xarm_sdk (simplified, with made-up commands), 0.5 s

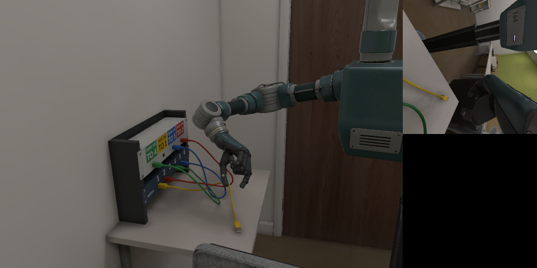R 354 179 121, -14 61 -78, -97 -23 0, 17, tips 15 24 125, 15 70 125, 6 43 74, -10 41 66, -22 39 59. Base. Camera 36 881 503, 49 -82 -30, -87 -50 -4
arm.set_servo_cartesian([354.3, 178.6, 121.1, -179.8, 39.0, -76.8])
arm.set_gripper_position(151)
arm.move_thumb(15.1, 24.3, 124.6)
arm.move_index(15.4, 69.7, 125.4)
arm.move_middle(6.3, 43.1, 74.3)
arm.move_ring(-9.6, 40.7, 66.3)
arm.move_little(-21.5, 39.4, 59.3)
base.move(0.0, 0.0, 0.0)

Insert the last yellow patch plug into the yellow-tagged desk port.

arm.set_servo_cartesian([339.4, 196.0, 47.2, -180.0, 39.2, -68.9])
arm.set_gripper_position(149)
arm.move_thumb(15.0, 24.4, 124.6)
arm.move_index(15.7, 69.5, 125.2)
arm.move_middle(6.3, 43.2, 74.5)
arm.move_ring(-9.6, 40.7, 66.5)
arm.move_little(-21.3, 39.4, 58.6)
base.move(0.2, 0.0, 0.0)
